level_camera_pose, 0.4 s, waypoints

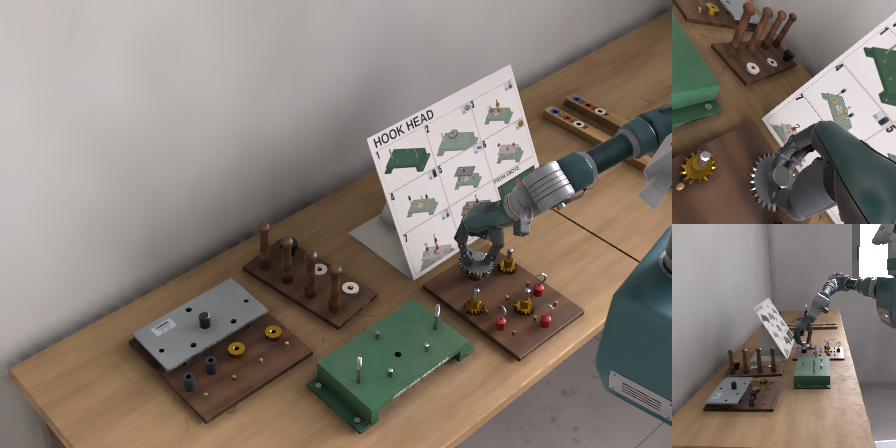R 297 1233 1359, 0 100 -1, -92 0 40, 18, tips 15 29 124, 24 61 126, 6 63 125, -10 40 63, -21 39 57. Base. Camera 1300, 1 65 76, 100 -2 0
R574808590500600499408500540018t500500500i500500500m500500500r500500500l500500500 B500500500

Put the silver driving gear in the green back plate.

R574801590500600500408500540004t502519495i498490497m500492497r500500495l500501497
